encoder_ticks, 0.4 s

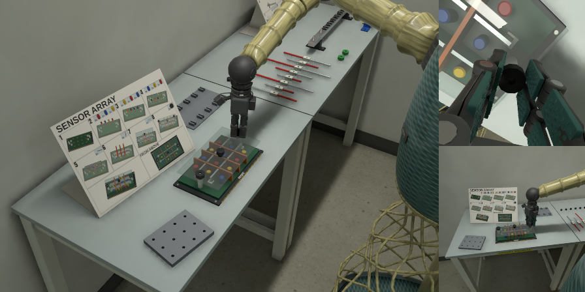R joints 100 51 67 116 88 73 -117, 660 -210 84, 1 0 -100, 0 -100 0, 25. Torso joints 710. Camera 549 1049 1058, 11 -76 -64, -99 -15 1
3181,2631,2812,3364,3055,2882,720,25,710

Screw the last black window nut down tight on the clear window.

3171,2634,2822,3364,3050,2888,1272,0,709
